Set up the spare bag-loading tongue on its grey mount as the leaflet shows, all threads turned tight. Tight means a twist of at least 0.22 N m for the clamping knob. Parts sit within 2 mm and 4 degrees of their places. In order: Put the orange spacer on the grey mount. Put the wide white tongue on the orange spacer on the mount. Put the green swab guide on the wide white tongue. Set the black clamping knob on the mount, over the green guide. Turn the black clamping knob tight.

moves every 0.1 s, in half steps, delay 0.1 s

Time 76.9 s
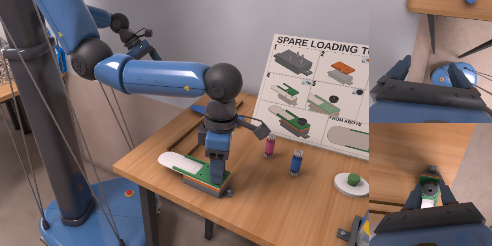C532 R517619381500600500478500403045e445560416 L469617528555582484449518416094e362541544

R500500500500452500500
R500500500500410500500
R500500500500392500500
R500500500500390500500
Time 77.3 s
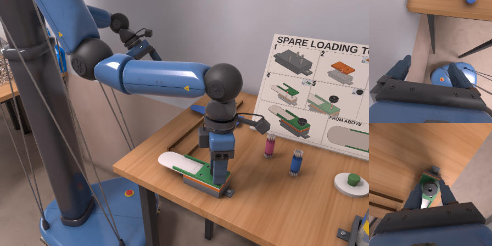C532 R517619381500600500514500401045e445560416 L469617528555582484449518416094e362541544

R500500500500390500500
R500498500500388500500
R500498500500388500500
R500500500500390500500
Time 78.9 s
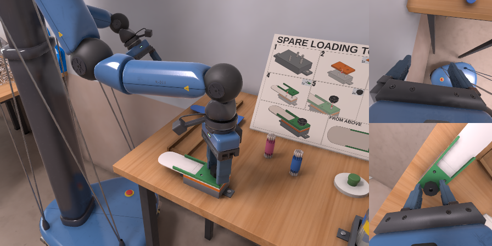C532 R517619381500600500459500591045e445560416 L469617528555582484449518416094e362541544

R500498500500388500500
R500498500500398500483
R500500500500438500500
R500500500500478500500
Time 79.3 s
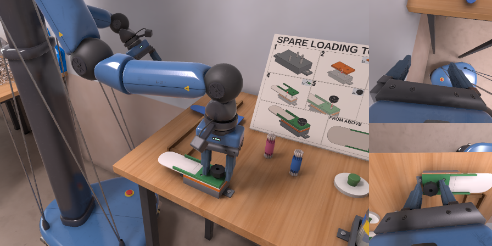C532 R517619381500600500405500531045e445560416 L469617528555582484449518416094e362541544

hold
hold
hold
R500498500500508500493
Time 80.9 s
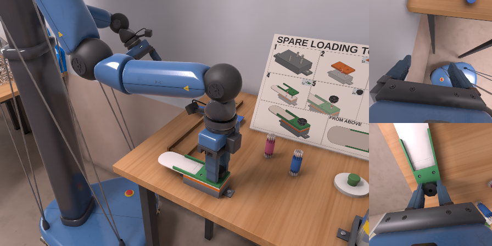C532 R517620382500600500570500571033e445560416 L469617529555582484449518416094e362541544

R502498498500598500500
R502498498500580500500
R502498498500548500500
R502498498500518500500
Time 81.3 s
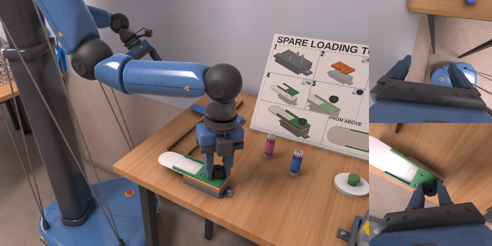C532 R517620382500600500599500513033e445560416 L469617529555582484449518416094e362541544

hold
hold
R500498498500536500500
R500500498500564500500
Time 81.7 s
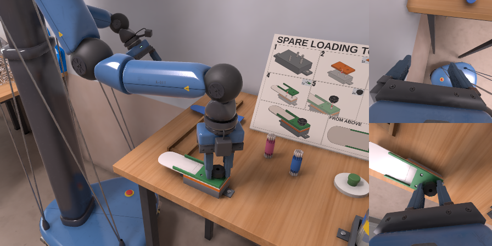C532 R517620382500600500600500510033e445560416 L469617528555582484449518416094e362541544

R500500498500548500500
hold
R500498500500506500490
hold
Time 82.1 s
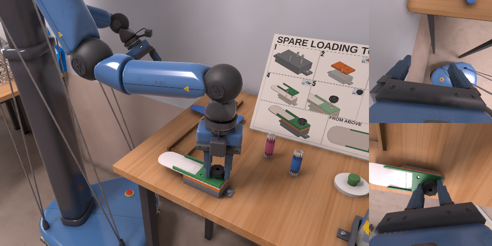C532 R517620381500600501598500479034e445560416 L469617528555582484449518416094e362541544

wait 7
R502498500500502500519
hold
hold
hold
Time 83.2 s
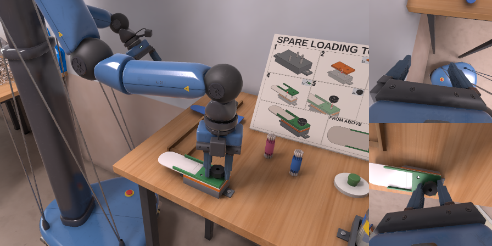C532 R517619381500600500598500479042e445560416 L468617528555582484449518416094e362541544

hold
hold
R498486500
R496464502498500498500
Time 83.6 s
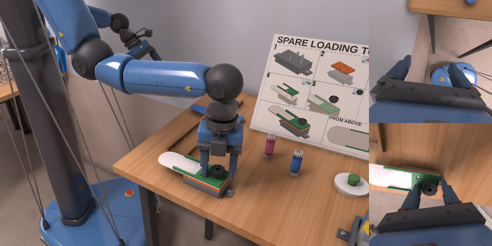C532 R517619381500600501598500478053e445560416 L469617528555582484449518416094e362541544

R494444503495500492500
R490428505492500485500
R485428508490500477500
R481444510487500471500
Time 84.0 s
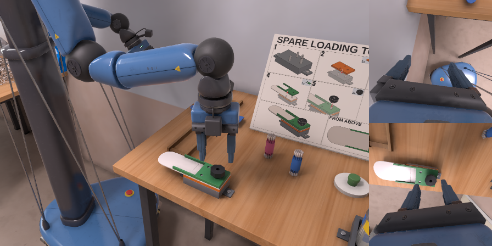C532 R516608382506600497597493478053e441562418 L469617528555582484449518416094e362541544

R479460510485500469500
R479470510485500469500
R481478510485500467500
R481484510485500467500
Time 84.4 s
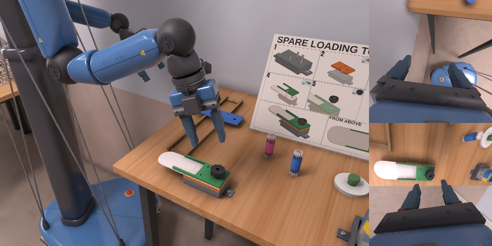C532 R511597384532594485592466481053e426567425 L469617528555582484449518416094e362541544

R481488510485500471500
R483490508485500473500
R485494508488500477500
R489496507492500481500
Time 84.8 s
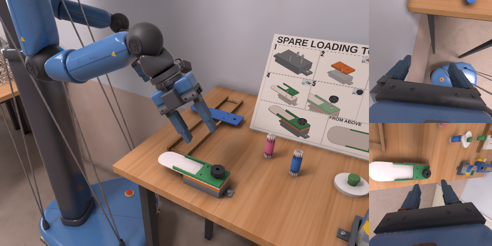C532 R507594386551582475582444486053e409568433 L469617528555582484449518416094e362541544

R492496505495500486500
hold
hold
hold
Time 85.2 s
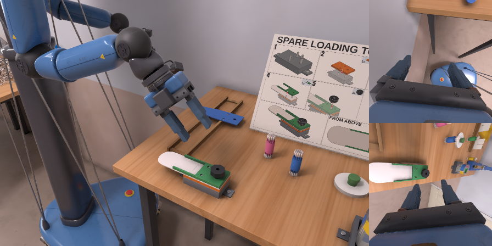C532 R505594387558577472577438488053e401568437 L468617528555582484449518416094e362541544

hold
hold
R498502498
hold
R500500500
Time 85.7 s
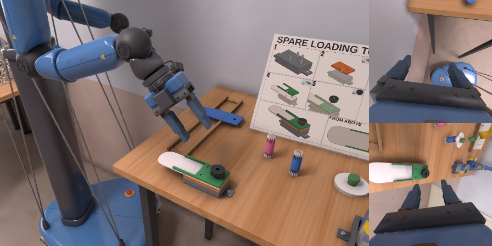C532 R505594387557577472577438488053e401568437 L469617528555582484449518416094e362541544

hold
hold
hold
hold
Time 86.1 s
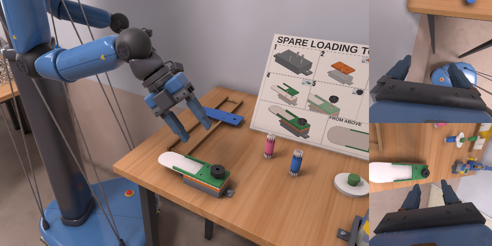C532 R505594387557577472577438488053e401568437 L469617528555582484449518416094e362541544

hold
hold
hold
hold
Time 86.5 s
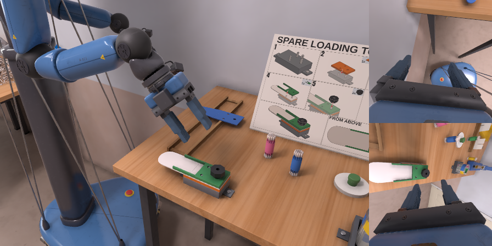C532 R505594387557577472577438488053e401568437 L469617528555582484449518416094e362541544

done
